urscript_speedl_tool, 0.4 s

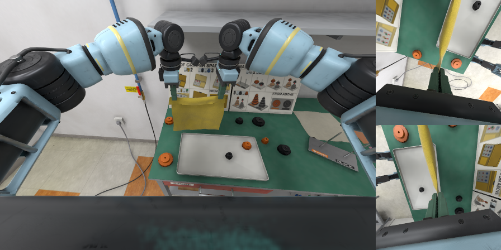R 136 309 438, 0 100 0, -4 0 100, 3. L -57 311 431, 0 100 0, 4 0 -100, 3. Base. Head 0 49. Camera 1419, 0 75 66, 100 0 0

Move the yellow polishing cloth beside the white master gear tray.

speedl(in_tool([-0.061, 0.024, 0.081, -0.01, 0.00, 0.21]), a=5) # right
rq_move(242) # right
speedl(in_tool([0.061, -0.061, 0.082, 0.00, 0.01, 0.21]), a=5) # left
rq_move(243) # left
set_base([0.000, 0.000, 0.000])
set_head([0.00, 0.00])
